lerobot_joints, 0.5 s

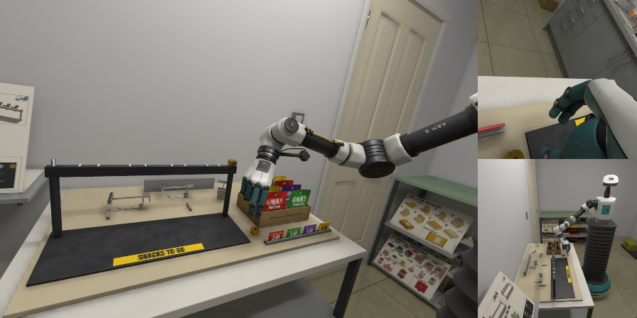R joints 17 45 85 77 -81 -63, 468 -413 958, 9 0 -100, 50 86 5, 38, tips 15 20 125, 24 73 125, 6 73 126, -10 40 66, -21 39 60. Torso joints 454. Base. Camera 696 104 1230, -28 -93 -24, -96 25 14
{"j1.pos": 17.2, "j2.pos": 45.0, "j3.pos": 85.3, "j4.pos": 77.1, "j5.pos": -81.4, "j6.pos": -63.1, "grip.pos": 40, "thumb_x.pos": 15.0, "thumb_y.pos": 19.9, "thumb_z.pos": 125.0, "index_x.pos": 23.8, "index_y.pos": 72.7, "index_z.pos": 124.9, "middle_x.pos": 6.1, "middle_y.pos": 73.4, "middle_z.pos": 125.6, "ring_x.pos": -9.8, "ring_y.pos": 40.0, "ring_z.pos": 65.7, "little_x.pos": -21.5, "little_y.pos": 38.8, "little_z.pos": 59.9, "t1.pos": 454.1, "forward.pos": 0.0, "left.pos": 0.0, "turn_left.pos": 0.0}

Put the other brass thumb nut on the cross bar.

{"j1.pos": 26.7, "j2.pos": 39.2, "j3.pos": 66.0, "j4.pos": 71.3, "j5.pos": -94.4, "j6.pos": -84.0, "grip.pos": 39, "thumb_x.pos": 15.1, "thumb_y.pos": 19.9, "thumb_z.pos": 125.0, "index_x.pos": 23.8, "index_y.pos": 72.7, "index_z.pos": 124.9, "middle_x.pos": 6.1, "middle_y.pos": 73.3, "middle_z.pos": 125.6, "ring_x.pos": -9.8, "ring_y.pos": 40.1, "ring_z.pos": 65.8, "little_x.pos": -21.2, "little_y.pos": 38.8, "little_z.pos": 59.9, "t1.pos": 454.1, "forward.pos": 0.0, "left.pos": 0.0, "turn_left.pos": 0.0}
